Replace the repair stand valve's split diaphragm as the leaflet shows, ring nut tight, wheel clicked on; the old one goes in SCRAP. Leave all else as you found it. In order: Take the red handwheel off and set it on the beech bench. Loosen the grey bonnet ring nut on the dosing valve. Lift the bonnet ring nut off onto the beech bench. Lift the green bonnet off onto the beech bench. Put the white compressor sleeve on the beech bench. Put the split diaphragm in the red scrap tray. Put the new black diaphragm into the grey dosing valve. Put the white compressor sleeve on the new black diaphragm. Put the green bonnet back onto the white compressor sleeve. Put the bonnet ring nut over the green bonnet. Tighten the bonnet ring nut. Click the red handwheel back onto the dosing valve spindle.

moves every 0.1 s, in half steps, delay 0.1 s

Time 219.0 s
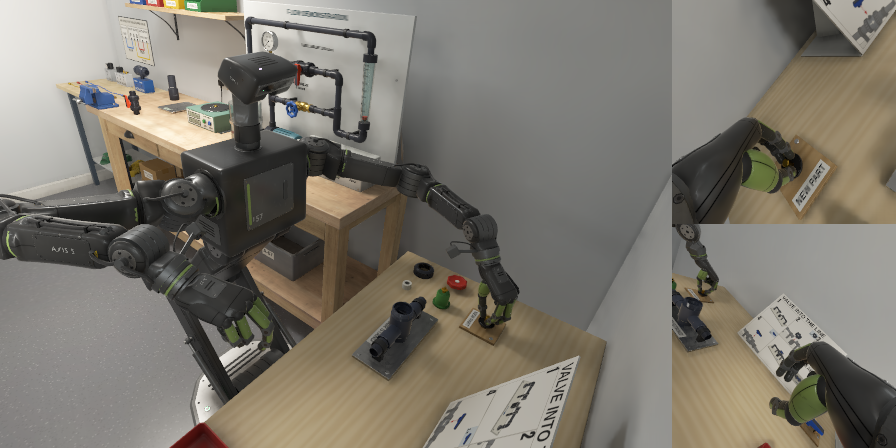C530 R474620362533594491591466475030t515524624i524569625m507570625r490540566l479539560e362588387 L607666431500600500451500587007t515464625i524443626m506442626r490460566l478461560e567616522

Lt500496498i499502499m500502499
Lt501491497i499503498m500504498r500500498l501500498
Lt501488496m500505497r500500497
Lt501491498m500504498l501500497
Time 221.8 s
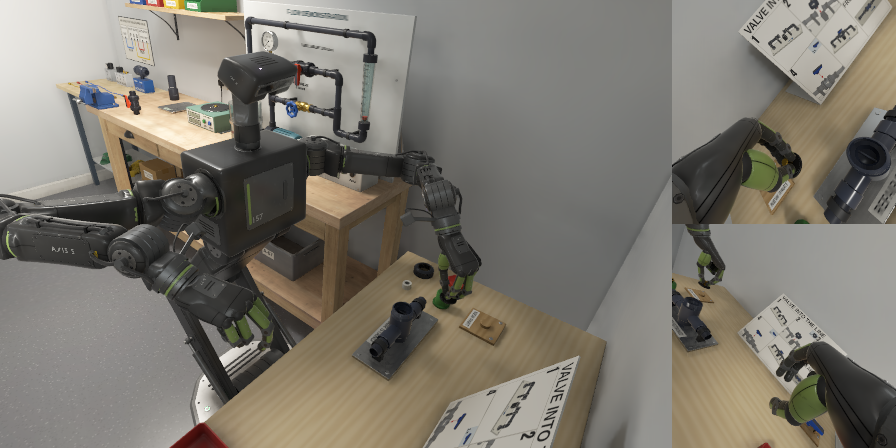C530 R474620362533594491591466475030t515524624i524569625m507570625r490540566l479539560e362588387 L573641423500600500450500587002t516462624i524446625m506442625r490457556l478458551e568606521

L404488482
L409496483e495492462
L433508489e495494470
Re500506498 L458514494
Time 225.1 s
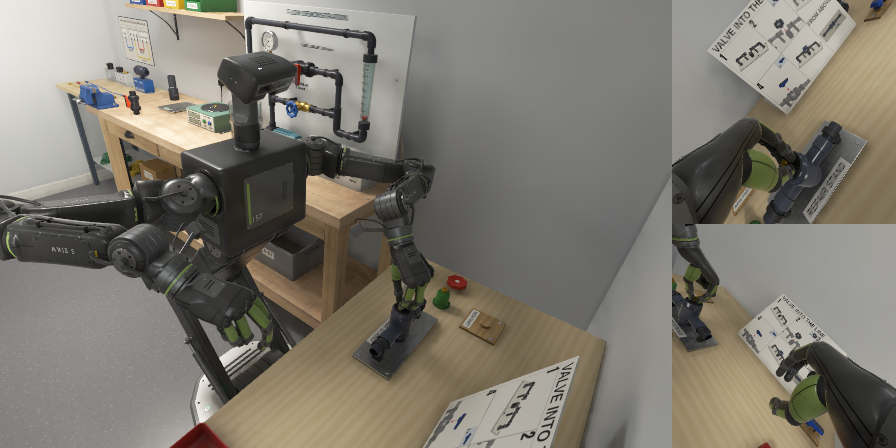C530 R474620363533594491591466475030t515524624i524569625m507570625r490540566l479539560e362588387 L549646418500600500450500587002t515462624i524447625m506443625r490457556l478458551e566608510

L498514501t500492497i499500500m500505498
L498518501t500494498i500499500m500504499
Lt500495499m500503499r500500501l501500501
R502498500 Lt500496499i500498501r500501502l501501502
Lr500501503
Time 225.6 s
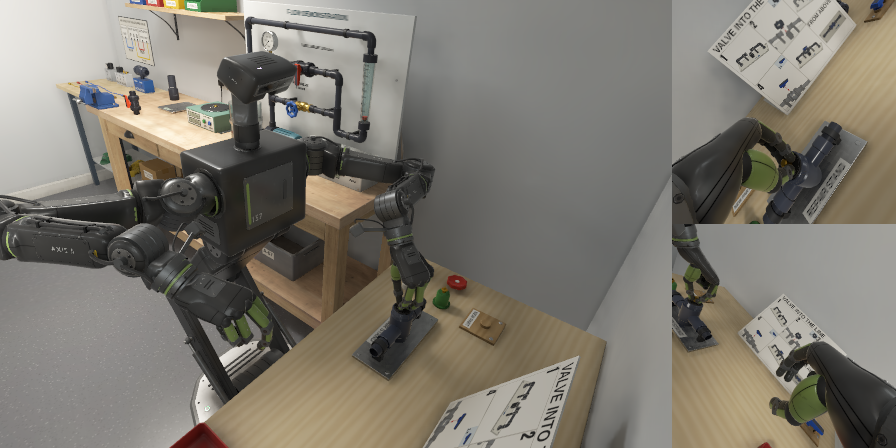C530 R474620363533594491591466475030t515524624i524569625m507570625r490540566l479539560e362588387 L549646418500600499450501587003t515463624i523447625m506443625r490457556l478458551e566608511

Lt500497499m500502499l500501502
L500516502t500495499m500503499r500501502l500501502
L500506502t501491497i500499500m500505498r500500501l500500501
L501494502t501489497i500501500m500506498r500500499l500499499
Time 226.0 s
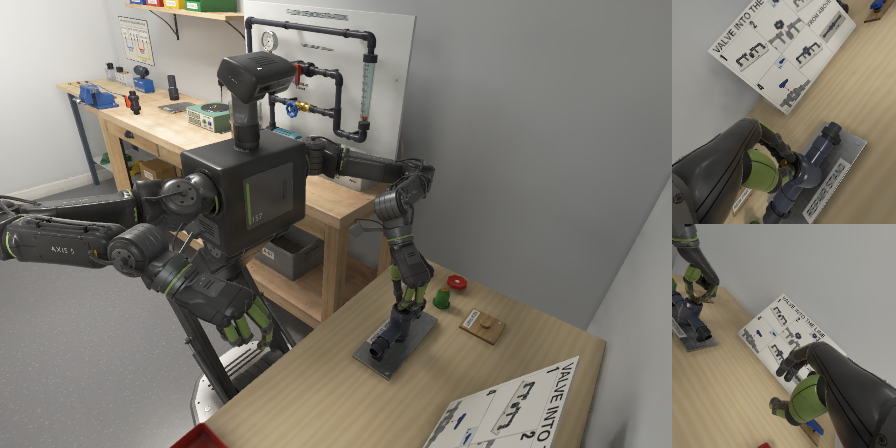C530 R474620363533594491591466475030t515524624i524569625m507570625r490540566l479539560e362588387 L549646418500600499450501587003t515463624i523448625m506443624r490458559l478459554e566608511

L501492502i500502499r500499498
Lr500499497l500499498
L501500502
L503504503
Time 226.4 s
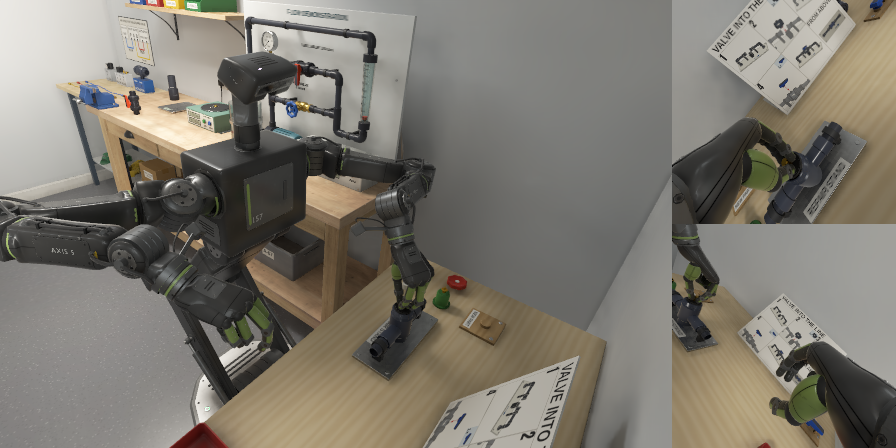C530 R474620362533594491591466475030t515524624i524569625m507570625r490540566l479539560e362588387 L549646418500600500450500587002t515462624i524447625m506442625r490458558l478458552e566608510

hold
L501502504
hold
L499500504
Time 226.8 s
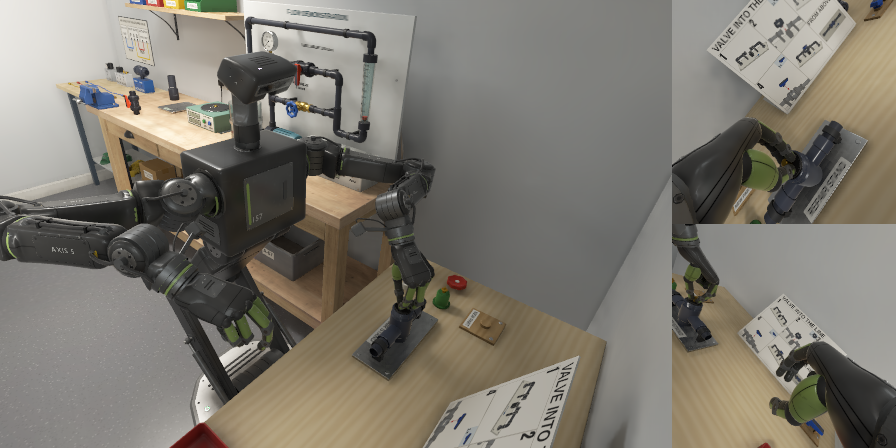C530 R474620363533594491591466475030t515524624i524569625m507570625r490540566l479539560e362588387 L549646419500600500451500587002t515462624i524447625m506443625r490457557l478458552e566608511

L497500505
hold
L496500501
L496500499
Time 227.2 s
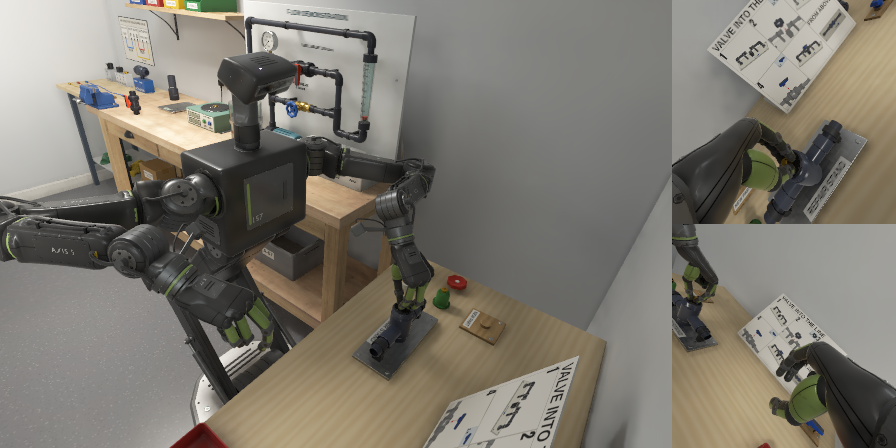C530 R474620362533594491591466475030t515524624i524569625m507570625r490540566l479539560e362588387 L549647419500600500450500587002t515461624i524447625m506442625r490457557l478458552e566608511

hold
L499502498
L500502498
hold
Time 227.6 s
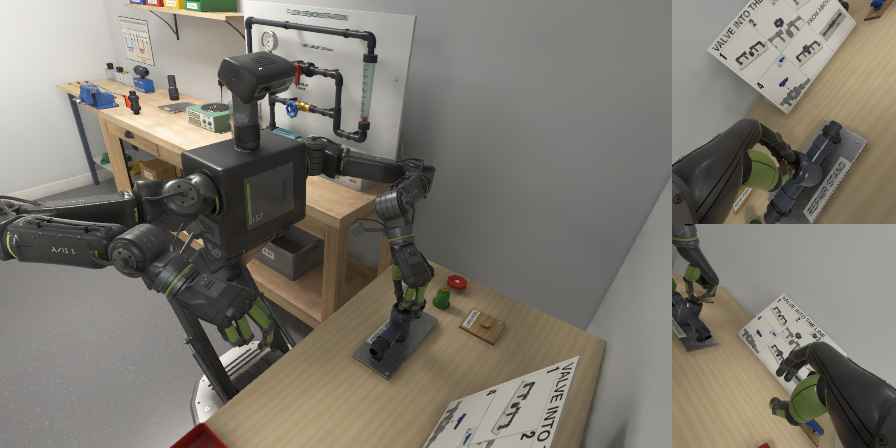C530 R474620363533594491591466475030t515524624i524569625m507570625r490540566l479539560e362588387 L549647419500600500450500587002t515462624i524447625m506443625r490457557l478458552e566608511

L500502502
hold
L500506502
L498512501
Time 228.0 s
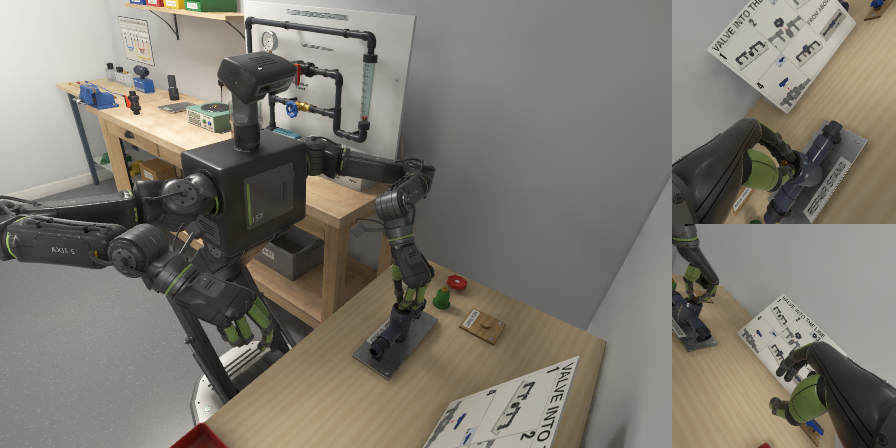C530 R474620362533594491591466475030t515524624i524569625m507570625r490540566l479539560e362588387 L549647419500600500450500587002t515462624i524447625m506443625r490457557l478458552e566608511

L498514501i499500500m499507497l500500499
L498516501
hold
hold
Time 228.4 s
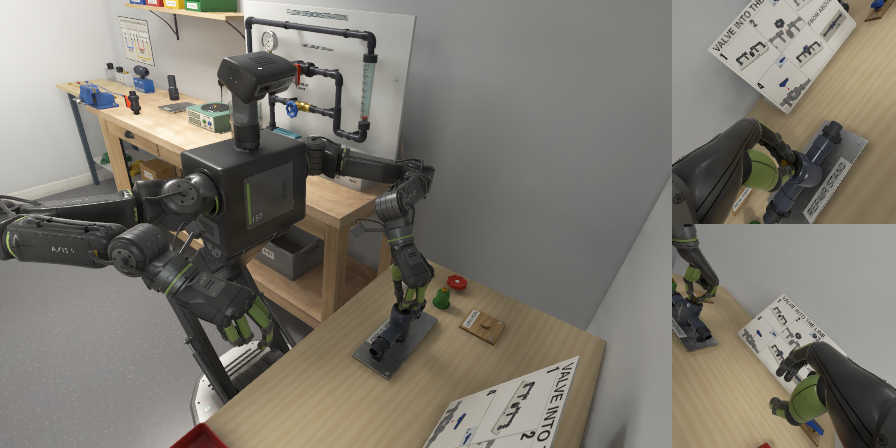C530 R474620363533594491591466475030t515524624i524569625m507570625r490540566l479539560e362588387 L549647418500600499450501587002t514462624i523448624m505443625r490457556l478458551e566609511

L500504502e501492502
L500494502
L500492502
L501494502
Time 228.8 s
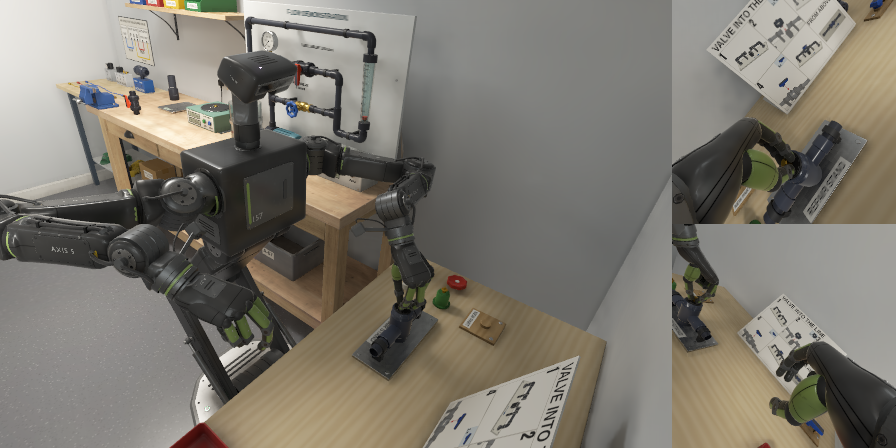C530 R474620362533594491591466475030t515524624i524569625m507570625r490540566l479539560e362588387 L549646418500600500451500587002t515462624i523447625m505443625r490457556l478458551e566607511

L502500500
L504504499
L504504501
L503502505
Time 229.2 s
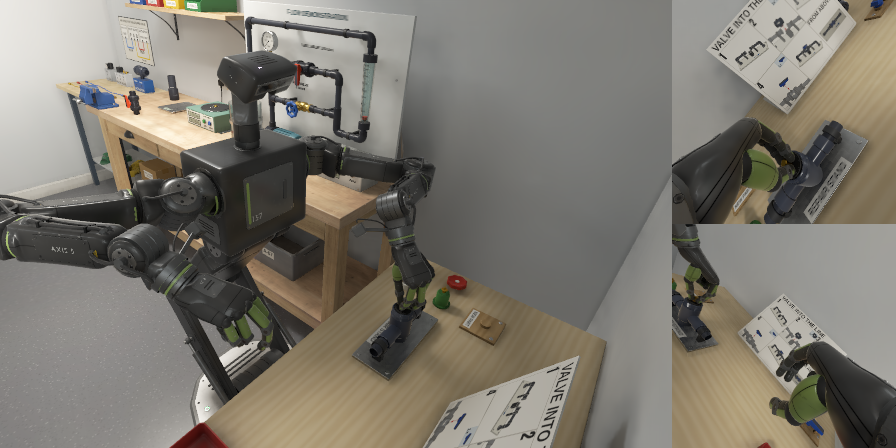C530 R474620363533594491591466475030t515524624i524569625m507570625r490540566l479539560e362588387 L550647418500600500450500587002t515462624i523447625m505443625r490457556l478458551e566607511

L500500506
L499500506
L497498505
L495498505
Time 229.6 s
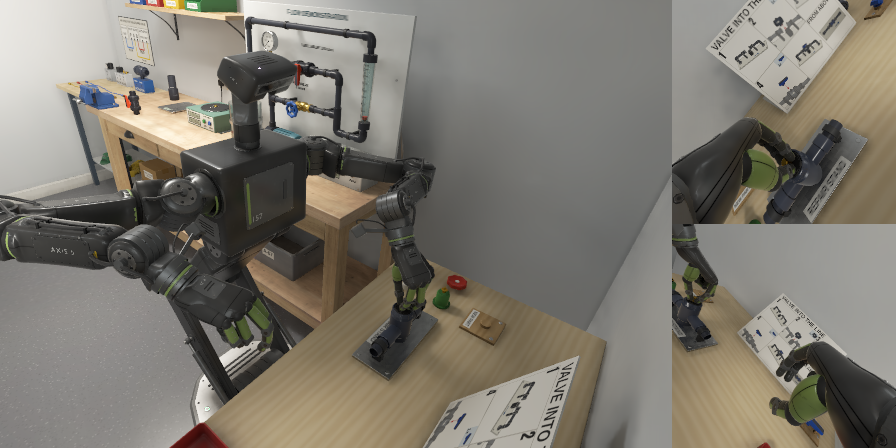C530 R474620362533594491591466475030t515524624i524569625m507570625r490540566l479539560e362588387 L550647419500600500450500587002t516462624i523446625m505443625r490457556l478458551e566608511

L494498500
L497498497
L499498496
L500498498
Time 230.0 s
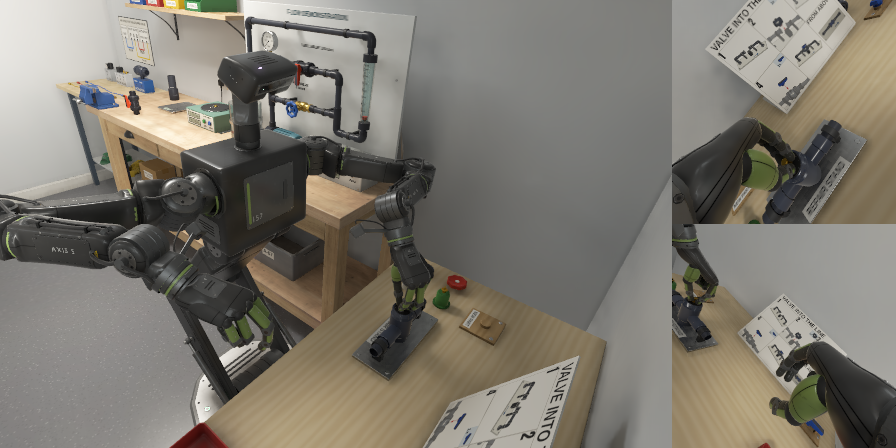C530 R474620362533594491591466475030t515524624i524569625m507570625r490540566l479539560e362588387 L549647418500600500450500587002t516461624i523446625m505443625r490457556l478458551e566608511

L502498499
L504498501t498490496i500503499
hold
L501500504
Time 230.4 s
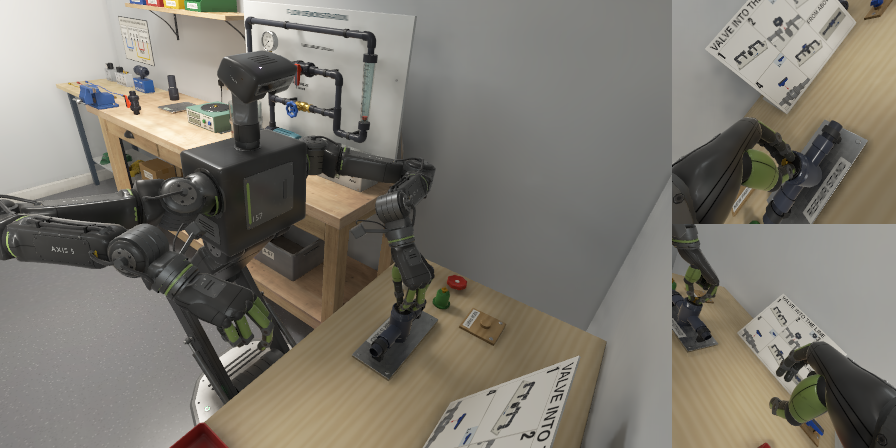C530 R474620362533594491591466475030t515524624i524569625m507570625r490540566l479539560e362588387 L549647418500600500450500587002t516462624i523446625m505443625r490457556l478458551e566608510

L499502506
L499506504
L500506502
L501506502
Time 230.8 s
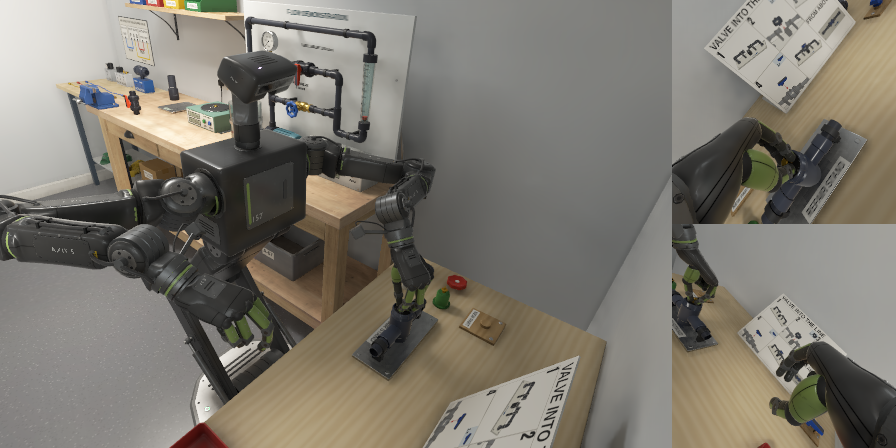C530 R474620362533594491591466475030t515524624i524569625m507570625r490540566l479539560e362588387 L549648418500600500451500587002t516462624i524447625m505444625r490457556l478458551e566608511

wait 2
L501502504t499492497i500501500m500504498
L501500504t499497499i500501500m500502499
L501498502t500501500i500499500m500499500
L501494502t500504500i500497500m500497500
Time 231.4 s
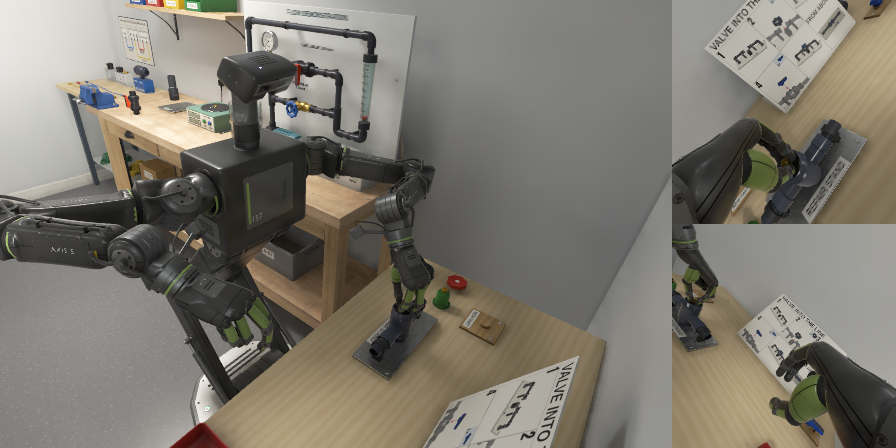C530 R474620362533594491591466475030t515524624i524569625m507570625r490540566l479539560e362588387 L549648418500600500451500587002t516462624i524447625m505443624r490457556l478458551e566608511

L501480504t500505500i500494500m500495500
L501464511t499509500i500488500m500491500r500501502l501502504
L508458533t499506500m501494501r500502506l500501503
L516462560i500494500m501497501r500501505l501502506
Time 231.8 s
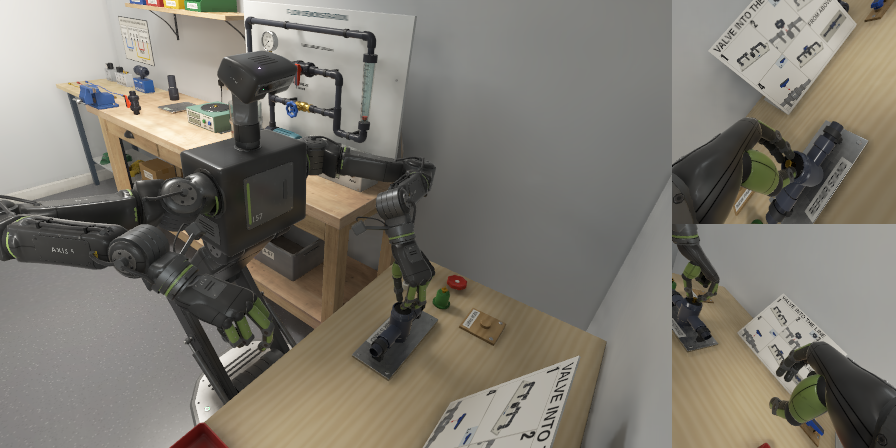C530 R474620362533594491591466475030t515524624i524569625m507570625r490540566l479539560e362588387 L550644419500600500450500587013t515468624i524441625m505438624r490458557l478459551e566607511

L521480582r500501503l500500503
L524504593r500500502l500500503
L524522593r500500502l500500502e497506602
L523530590r500500502
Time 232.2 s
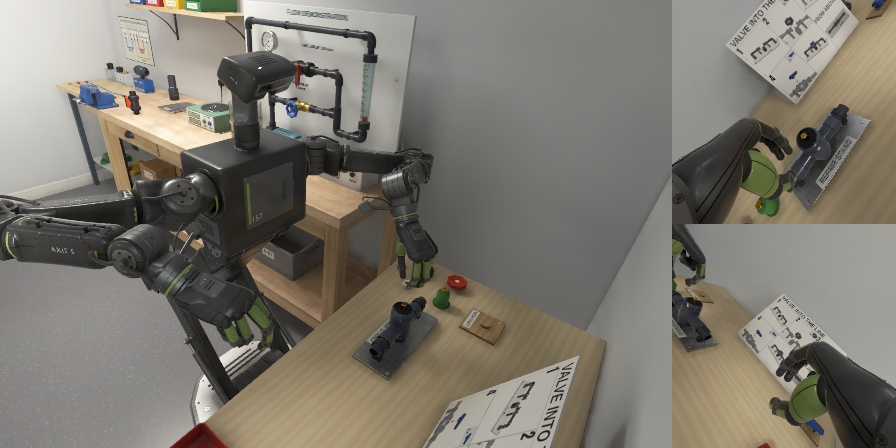C530 R474620363533594491591466475030t515524624i524569625m507570625r490540566l479539560e362588387 L554641435500600500450500587022t515471624i524435625m506435625r490459562l478460557e568606528

L523536588r500500502
L524540586r500500502l501500501
L523540582
L520542577
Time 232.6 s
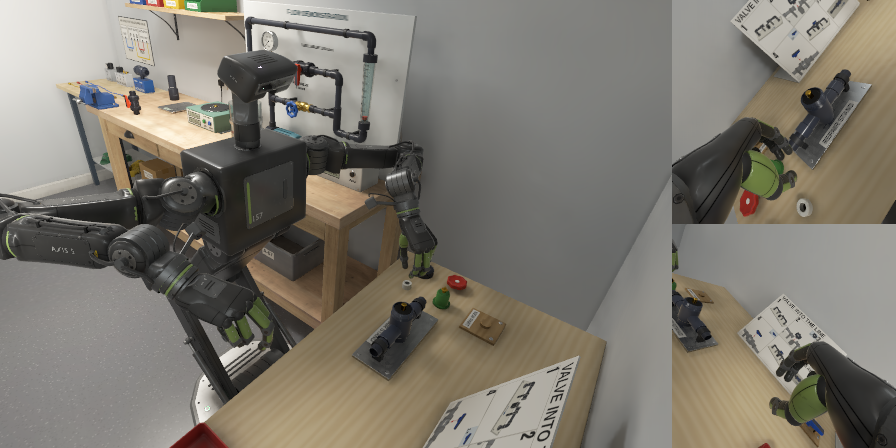C530 R474620362533594491591466475030t515524624i524569625m507570625r490540566l479539560e362587387 L559648454500600500451500587022t515471624i524435625m506435625r490459564l478460558e564608550

L513542555r500501501l500501501
L507536531
L503522513
hold
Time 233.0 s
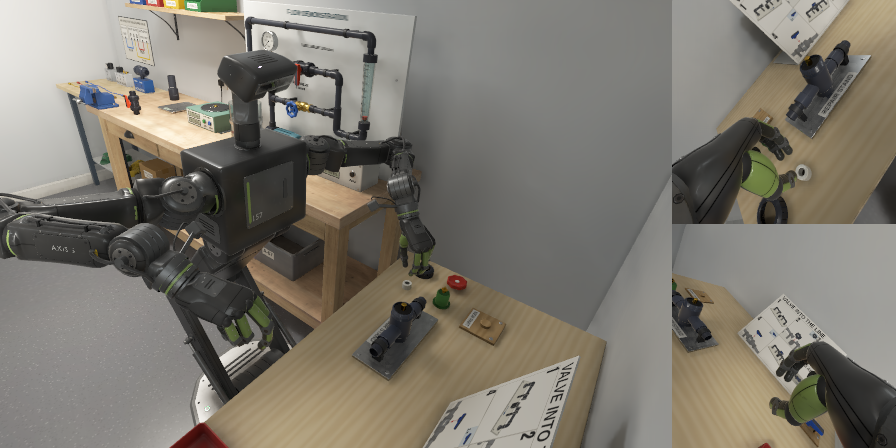C530 R474620363533594491591466475030t515524624i524569625m507570625r490540566l479539560e362587387 L562657466500600500451500587022t515471624i524435625m506435625r490460566l479461560e558609563

hold
hold
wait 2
L502516500t500511500i500489500m500489500
L502534500
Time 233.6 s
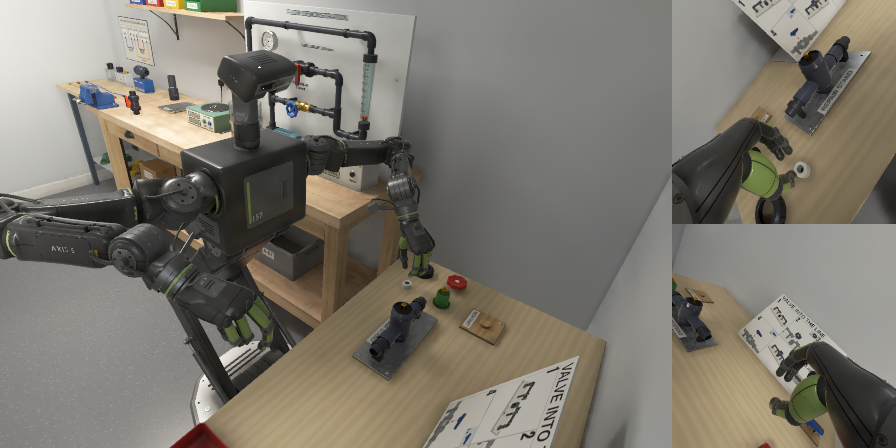C530 R474620363533594491591466475030t515524624i524569625m507570625r490540566l479539560e362587387 L562658466500600500451500587022t515471624i524435625m506435625r490460566l478461560e558609564

L500544500
L500546502
L500538502
L500526500
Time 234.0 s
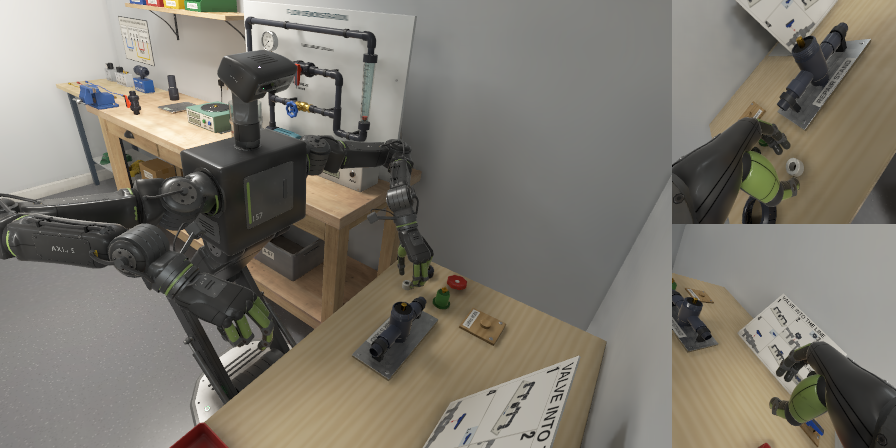C530 R474620363533594491591466475030t515524624i524569625m507570625r490540566l479539560e362587387 L562667466500600500451500587043t515482624i524424625m506424625r490460566l478461560e557612564

L500512500
hold
hold
Lt500495501i500504501m500505500
hold
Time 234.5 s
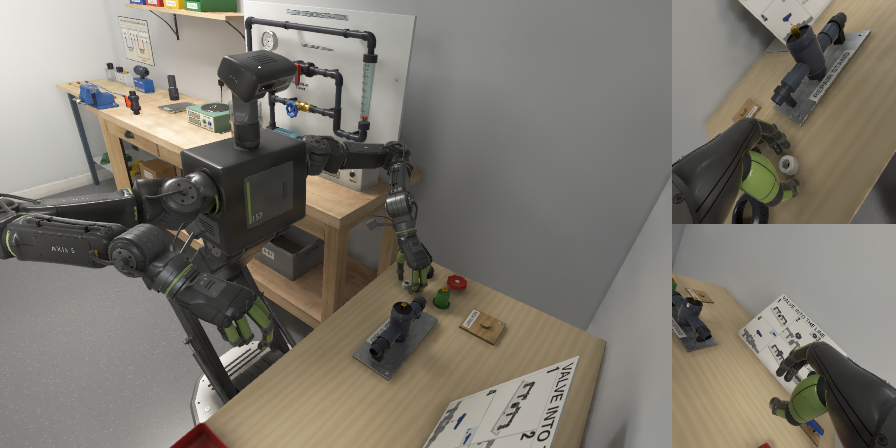C530 R474620363533594491591466475030t515524624i524569625m507570625r490540566l479539560e362587387 L563671466500600500451500587044t515482624i524424625m506424625r490460566l478461560e557614563

Lt500495500i500505500m500505500
Lt500495500i500507500m500505500
Lt500495500i500507500m500505500
Li500506500m500505500
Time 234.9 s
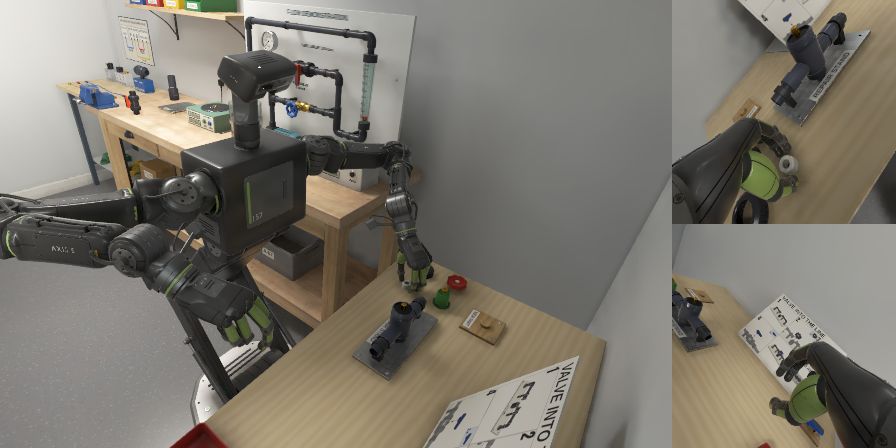C530 R474620363533594491591466475030t515524624i524569625m507570625r490540566l479539560e362587387 L562671466500600500451500587032t515477624i524429626m506430625r490460566l478461560e557614563

Lt500495500i500507500m500505500
Lt500495500i500507500m500505500
Lt500499500i500507500m500505500
Lt501496499i499502499m500502499
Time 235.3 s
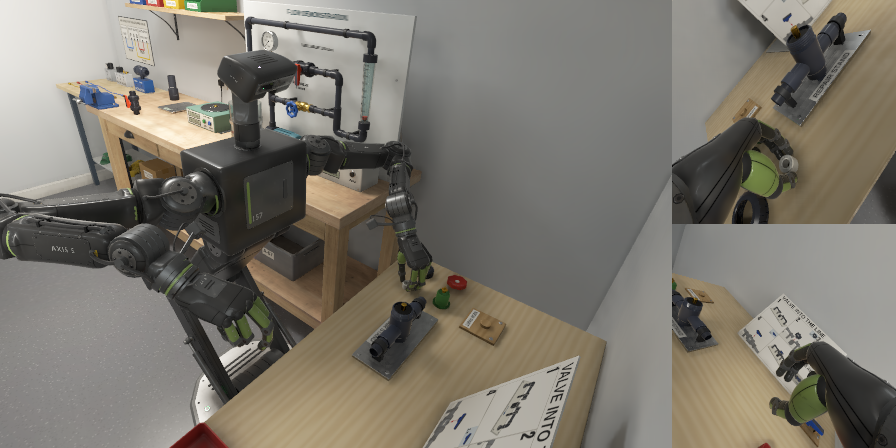C530 R474620363533594491591466475030t515524624i524569625m507570625r490540566l479539560e362587387 L563671466500600500451500587022t515473625i524437626m506435626r490460566l478461560e557614563

Lt501490497i499503498m500503498r500499498l501499498
Lt502485496i499504498m500503498r500500497
L500496502m500504498l501499497
L500478502t501488497i499507498m500506498r500500497
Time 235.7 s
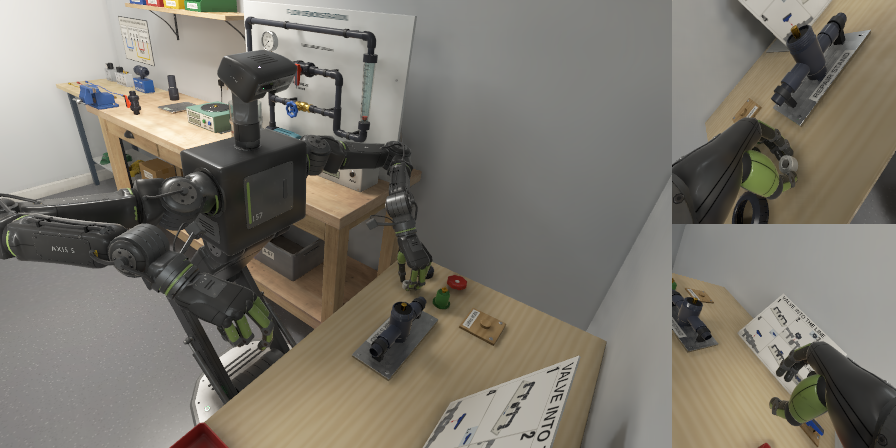C530 R474620363533594491591466475030t515524624i524569625m507570625r490540566l479539560e362587387 L563671466500600500451500587020t515471624i524438626m506436625r490459564l479461558e557614563

L500456500r500500497l500500498
L499434496m500507498r500500497l500500498
L495420486e512474486
L488422464r500500497l500499498e524476463
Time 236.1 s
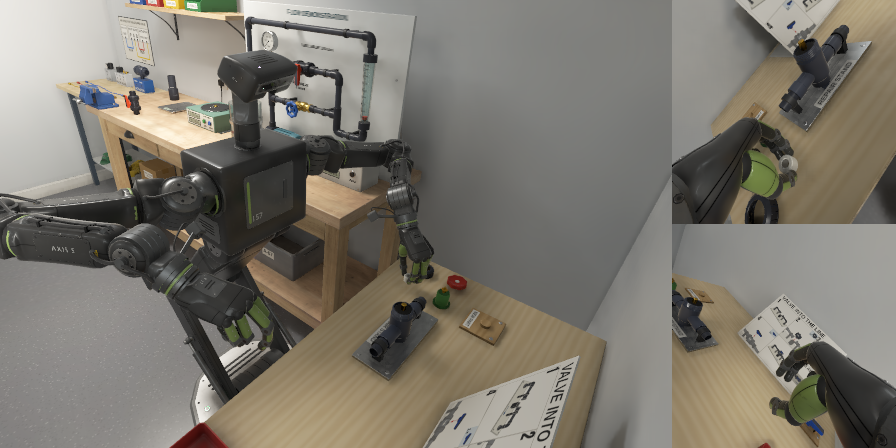C530 R474620363533594491591466475030t515524624i524569625m507570625r490540566l479539560e362587387 L563662466500600500450500587019t515471624i524438626m506436625r490460561l479460556e558611564

L484432442
L480442425r500499497l500499498
L479448418
L477452418l500499498
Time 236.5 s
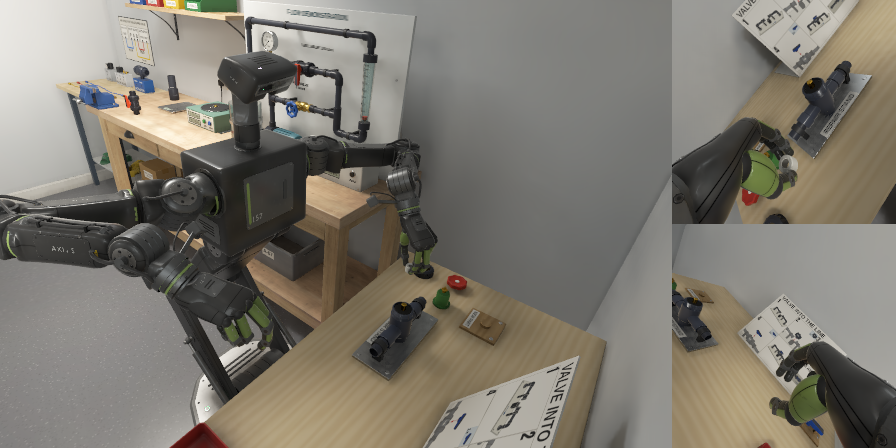C530 R474620363533594491591466475030t515524624i524569625m507570625r490540566l479539560e362588387 L559647454500600500450500587019t515471624i524438626m506436626r491460558l479459553e564607550

L477454418r499499499
L475462417
L474472415e504478402
L474488415r500498499l500500499
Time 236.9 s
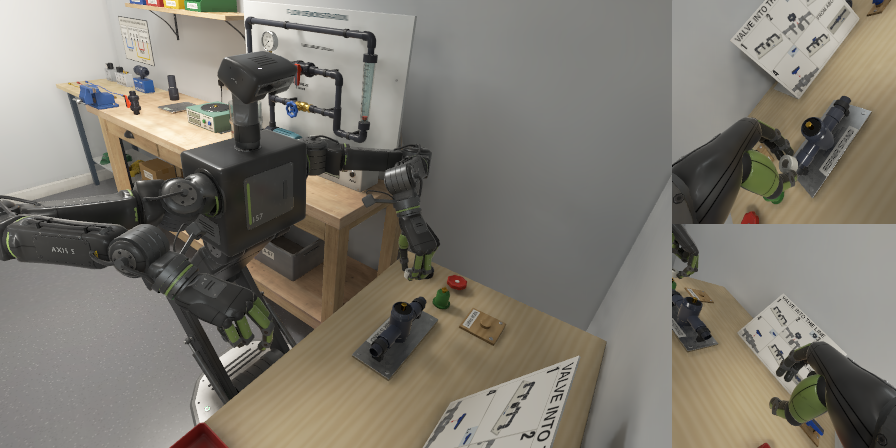C530 R474620362533594491591466475030t515524624i524569625m507570625r490540566l479539560e362588387 L554638436500600500451500587019t515471624i524438626m506436626r490459557l478458552e568604528

L476500422
L485516447
L494526476
L497518495
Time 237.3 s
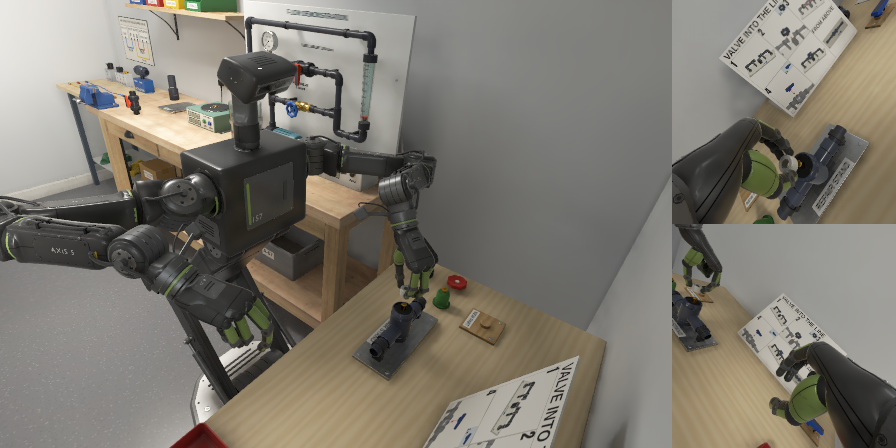C530 R474620362533594491591466475030t515524624i524569625m507570625r490540566l479539560e362588387 L550638419500600501451499587019t515471624i524438626m506436626r490457556l478458551e566603511

hold
L499498504
hold
L500502502
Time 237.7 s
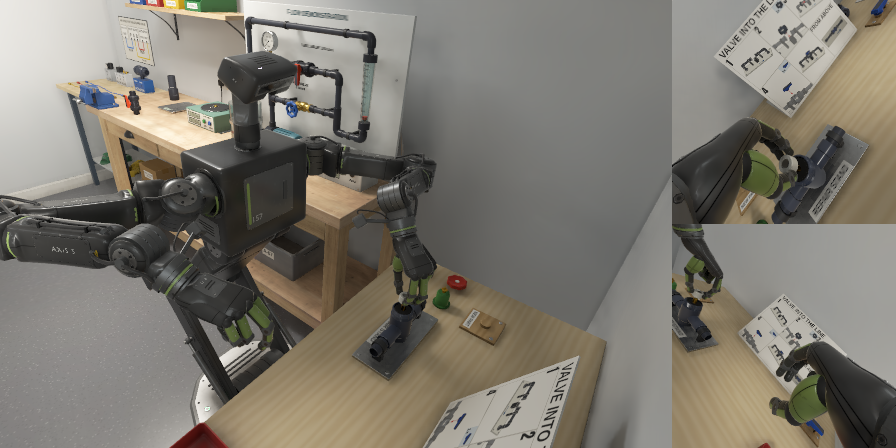C530 R474620363533594491591466475030t515524624i524569625m507570625r490540566l479539560e362588387 L549641418500600500450500587019t515471624i524438626m506436626r490457556l478458551e566604510

L500514502
L498528501
L497530503
L499526504
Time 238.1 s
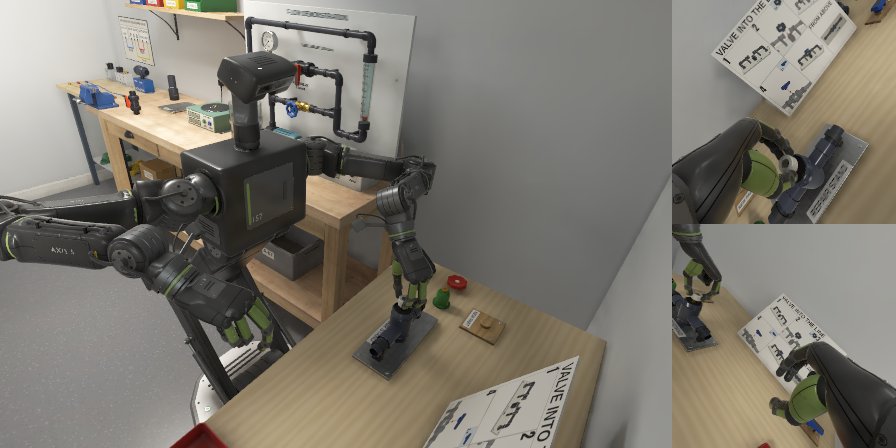C530 R474620362533594491591466475030t515524624i524569625m507570625r490540566l479539560e362588387 L549644418500600500450500587019t515471624i524438626m506436625r490457556l478458551e566606510

L500512502
hold
hold
Lt500494499i499503500m500503499
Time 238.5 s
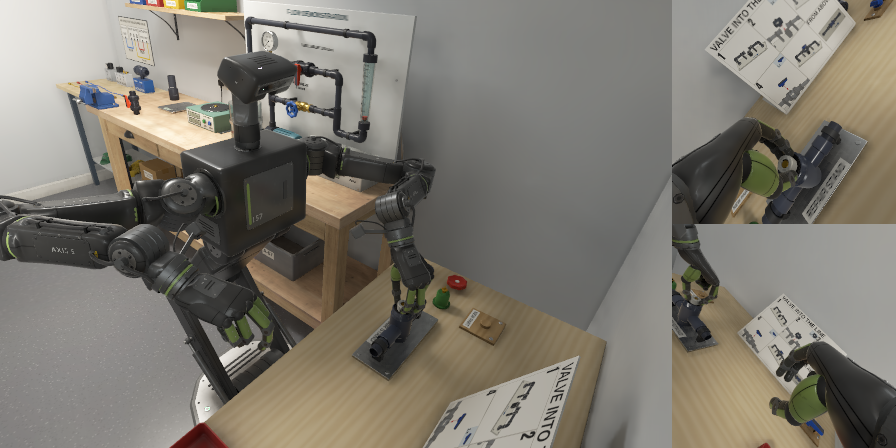C530 R474620362533594491591466475030t515524624i524569625m507570625r490540566l479539560e362588387 L549647418500600500450500587019t515471624i524439625m506436626r490457556l478458551e566608510

Lt501500500i500499500m500501500
Lt500502500i500498500m500498500
Lt500504500i500495500m500495500
Lt500510500i500487500m500489500r500501502l500501501
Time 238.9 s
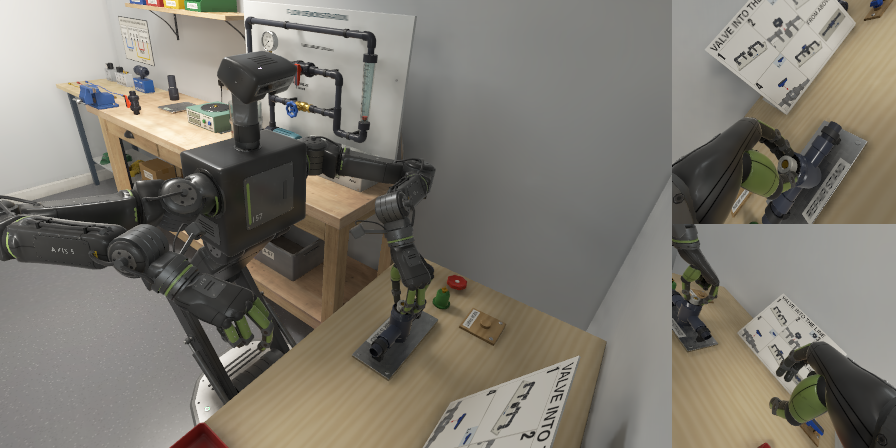C530 R474620362533594491591466475030t515524624i524569625m507570625r490540566l479539560e362588387 L549647418500600500450500587021t515473625i524438625m506435626r490457556l478458551e566608510

Lt500515500i501481500m500488500r500504504l501503503
Lt500509500i500481499m500487500r500501505l501502505
Lt500503500i499493500r500501503
Li499501500m500499500r500499505l500500502
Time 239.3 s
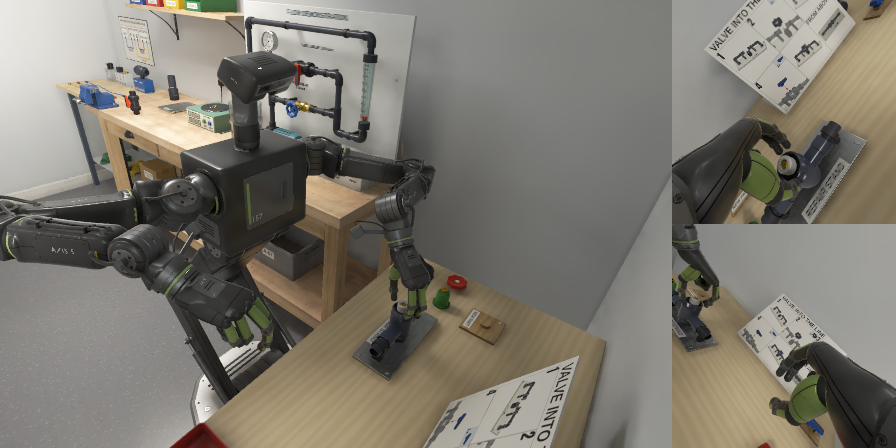C530 R474620362533594491591466475030t515524624i524569625m507570625r490540566l479539560e362588387 L549648418500600500451500587048t515485625i525421625m506423626r490460559l478461553e566608510

Li500504501m500502500l500499503
L501484504i500503500m500503500
L504464507r500500502l500500503
L519454521
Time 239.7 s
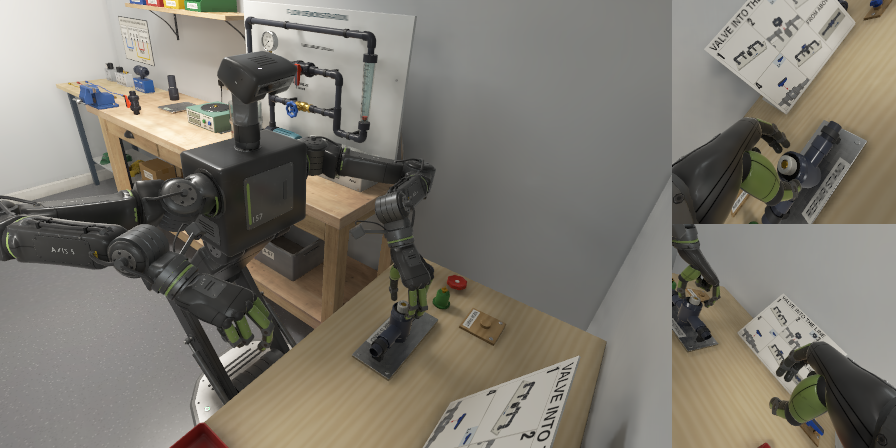C530 R474620362533594491591466475030t515524624i524569625m507570625r490540566l479539560e362588387 L549647418500600500450500587047t515484625i524422626m506422626r490459564l478460557e566608510

L545462544r500501501
L564480564r500501501e510486577
L573500572l501500501e505498586
L575516572e500512589
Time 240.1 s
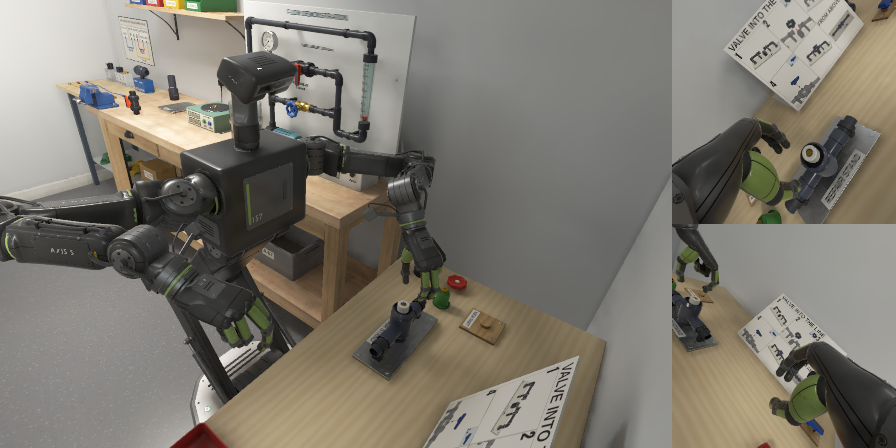C530 R474620362533594491591466475030t515524624i524569625m507570625r490540566l479539560e362588387 L558639426500600500450500587047t515484625i524423625m506423625r490459566l478461559e568604520

L575526571e495516585
L573532570e491514578
L569534569
L558538558
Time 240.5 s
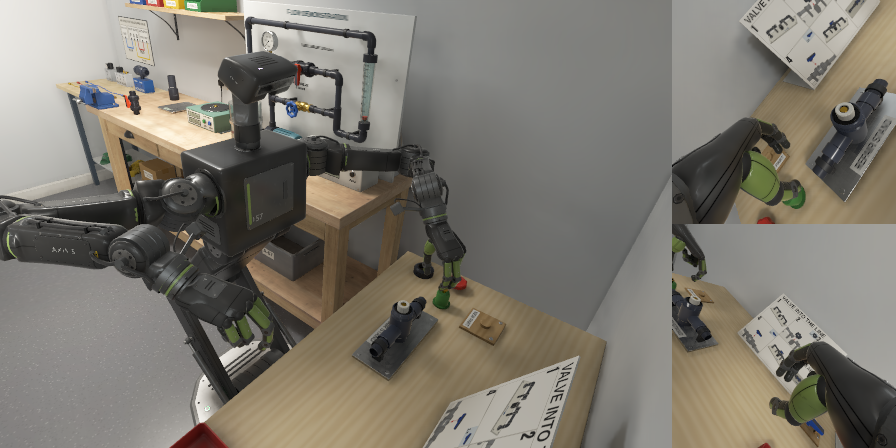C530 R474620362533594491591466475030t515524624i524569625m507570625r490540566l479539560e362588387 L574645441500600500451500587047t515484625i524423625m506423625r490460566l479461560e567607538

L540538539
L520530519
L506514508
L500502502
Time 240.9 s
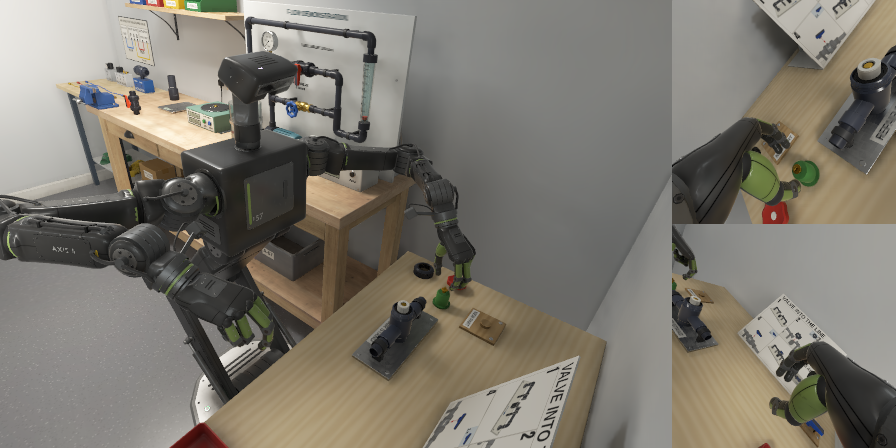C530 R474620363533594491591466475030t515524624i524569625m507570625r490540566l479539560e362588387 L583653450500600500451500587047t515484625i524423625m506423625r490460566l479461560e564610547

hold
hold
L500516502t500504500i500496500m500496500
L500536502
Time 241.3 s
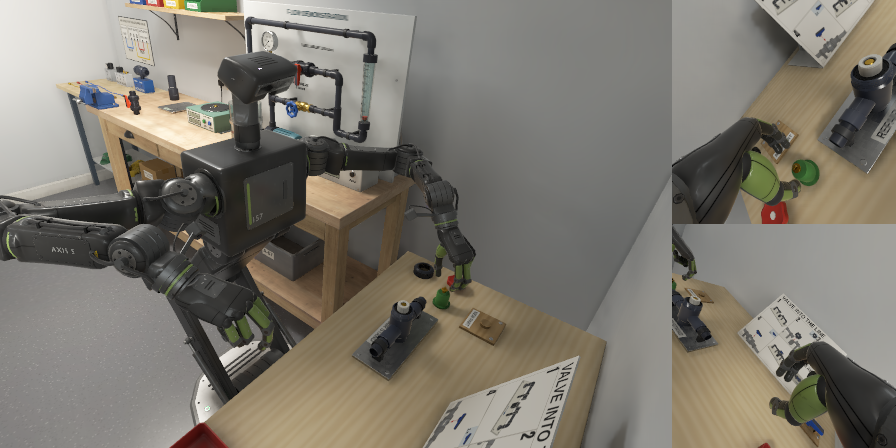C530 R474620362533594491591466475030t515524624i524569625m507570625r490540566l479539560e362588387 L584653450500600500451500587047t515484625i524423625m506423625r490460566l479461560e564610547

L500548502t500503500
L500548502
L498540500
L498528500
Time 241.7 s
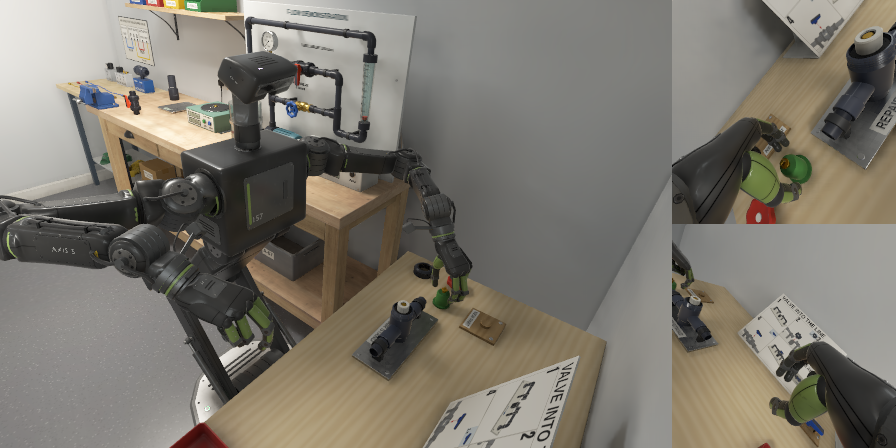C530 R474620363533594491591466475030t515524624i524569625m507570625r490540566l479539560e362588387 L584664450500600500450500587054t515487625i524419625m506419625r490460566l479461560e564614548

L500514502
hold
hold
hold
Lt500494500i500505500m500505500
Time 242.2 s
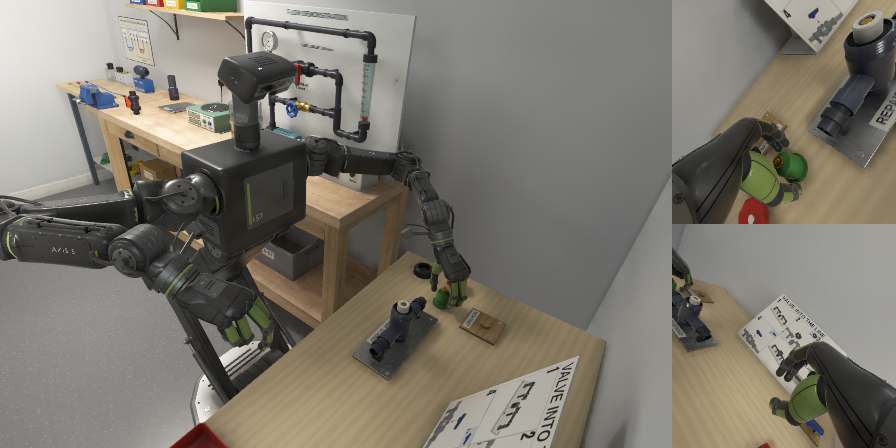C530 R474620363533594491591466475030t515524624i524569625m507570625r490540566l479539560e362588387 L584667450500600500451500587054t515487625i524419625m506419625r490460566l479461560e564615547

hold
Li500505500m500505500
Lt500495500i500505500m500505500
Lt500496500i500505500m500505500
Lt500496500i500505500m500505500
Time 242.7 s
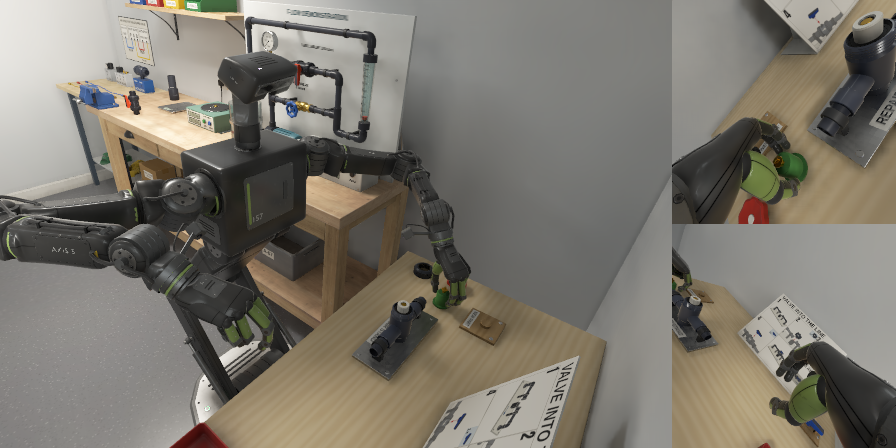C530 R474620363533594491591466475030t515524624i524569625m507570625r490540566l479539560e362588387 L584667450500600500451500587042t515481625i524425625m506425625r490460566l479461560e564615547

Lt500495500i500505500m500505500
Lt500495500i500505500m500505500
Lt500495500i500505500m500505500
Lt500500499i500505500m500501500
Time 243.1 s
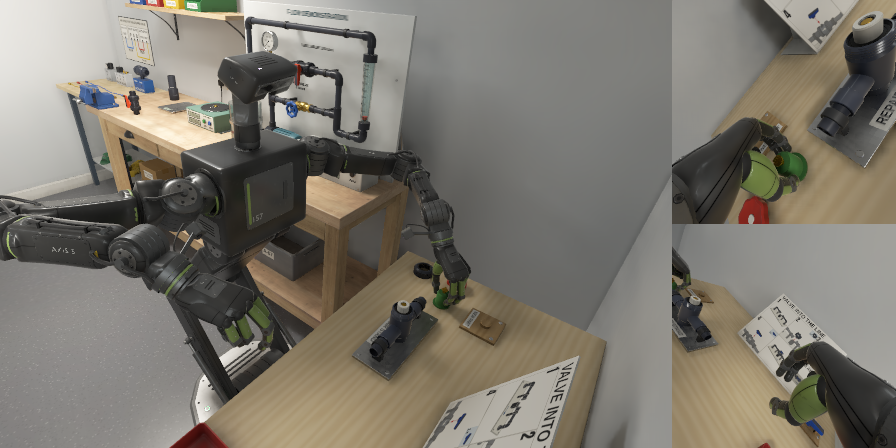C530 R474620363533594491591466475030t515524624i524569625m507570625r490540566l479539560e362588387 L584667450500600500451500587031t515477625i524431625m506430626r490460566l479461560e564615547

Lt500495499i500501500m500502499
Lt501489497i499503499m500505498r500500498l500500498
Lt501484497i499504499m500506498r500500497
Lt501488498i499504499l501500497
